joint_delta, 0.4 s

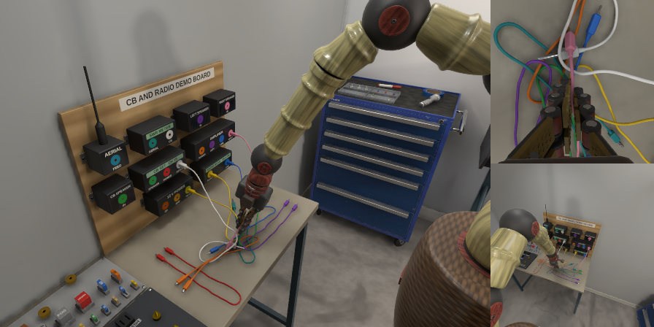R joints -16 29 32 91 -14 12 -74, 649 160 61, 28 3 -96, 93 22 28, 1. Torso joints 328. Camera 158 736 743, 55 -66 -52, -77 -64 1

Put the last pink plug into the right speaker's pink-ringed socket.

R466478507535511480462499
